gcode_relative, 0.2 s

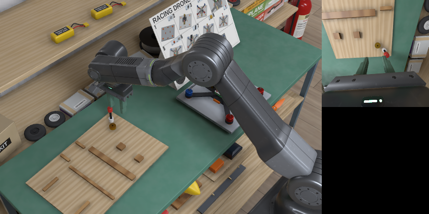R 710 125 969, 0 0 -100, 99 14 0, 41. Base. Camera -73 733 2004, 47 -50 -73, -72 -70 1

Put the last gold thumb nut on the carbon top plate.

G91 G1 X4.6 Y17.1 Z-6.1 A-0.1 B0.0 C5.5 S40.7
